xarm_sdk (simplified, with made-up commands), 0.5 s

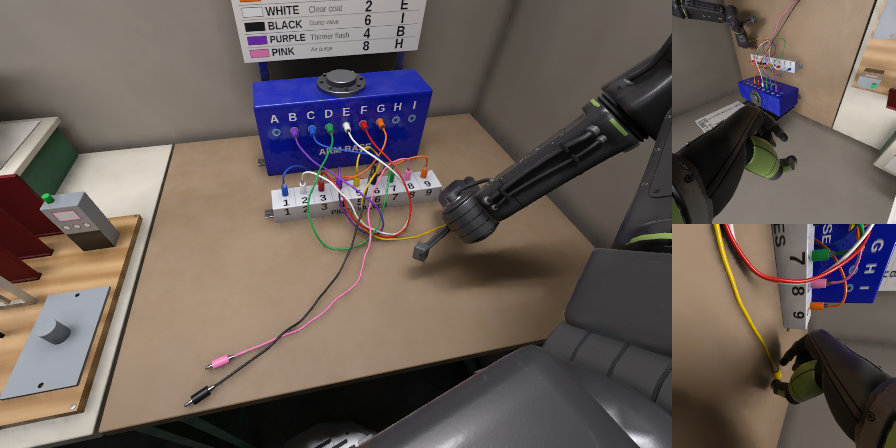R 371 -493 19, -9 -71 -70, 99 -12 0, 14, tips 15 26 124, 15 67 125, 6 44 75, -10 40 66, -21 39 59. L 635 165 482, 81 2 -59, 38 75 54, 14, tips 15 -26 124, 15 -68 126, 6 -43 74, -10 -40 66, -21 -39 60. Base. Head -26 49. Camera 94 -36 504, 59 -29 -75, -44 -90 0
right.set_servo_cartesian([371.3, -492.8, 18.9, -179.7, 45.7, 83.3])
right.set_gripper_position(125)
right.move_thumb(15.1, 26.3, 124.2)
right.move_index(15.3, 66.8, 125.4)
right.move_middle(5.9, 43.9, 74.6)
right.move_ring(-10.0, 40.4, 66.1)
right.move_little(-21.0, 39.4, 59.2)
left.set_servo_cartesian([634.8, 164.8, 482.3, 137.6, 36.7, 124.5])
left.set_gripper_position(127)
left.move_thumb(15.1, -26.1, 124.2)
left.move_index(15.2, -67.6, 125.5)
left.move_middle(6.2, -43.2, 74.0)
left.move_ring(-9.5, -40.0, 65.8)
left.move_little(-21.4, -38.8, 59.8)
base.move(0.0, 0.0, 0.0)
head.move(-25.9, 48.8)

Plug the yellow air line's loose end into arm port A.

right.set_servo_cartesian([371.2, -493.8, 9.6, -179.9, 46.1, 83.1])
right.set_gripper_position(123)
right.move_thumb(15.3, 26.8, 124.5)
right.move_index(15.7, 66.8, 125.7)
right.move_middle(5.8, 43.9, 74.6)
right.move_ring(-10.0, 40.4, 66.3)
right.move_little(-21.6, 39.5, 58.8)
left.set_servo_cartesian([634.0, 164.7, 482.8, 137.6, 36.7, 124.4])
left.set_gripper_position(124)
left.move_thumb(15.9, -25.4, 124.4)
left.move_index(15.1, -67.9, 125.3)
left.move_middle(6.3, -43.2, 74.1)
left.move_ring(-9.6, -40.0, 65.7)
left.move_little(-21.4, -38.8, 59.6)
base.move(0.1, -0.1, 0.0)
head.move(-25.8, 48.8)
